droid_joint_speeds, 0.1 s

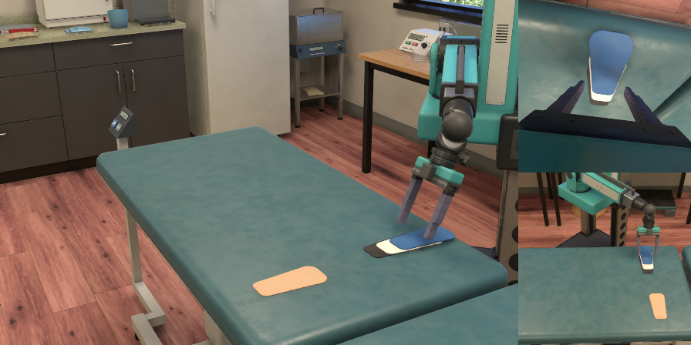R joints -93 84 51 -19 -68 53, 99 646 46, 29 29 -91, -71 71 0, 96. Torso joints 529. Camera -41 2218 799, 31 -88 -36, -95 -32 -3

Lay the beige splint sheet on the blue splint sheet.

[0.28, 0.10, 0.184, 0.14, -0.06, -0.34, 0.25, 0.000]
